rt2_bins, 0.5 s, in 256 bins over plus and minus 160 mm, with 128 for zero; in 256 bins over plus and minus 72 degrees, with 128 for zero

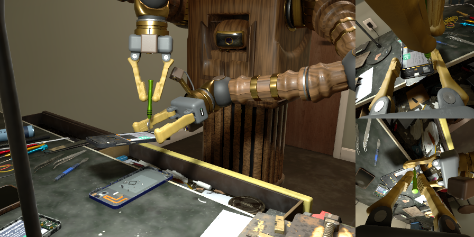R 514 67 154, 11 5 -99, -64 77 -3, 8. L 541 94 88, 95 -18 -28, -21 -97 -9, 71. Camera 989 571 296, -72 -64 -27, -67 74 0

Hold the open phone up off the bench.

0 128 128 128 136 138 24 255 128 128 128 128 128 128 99
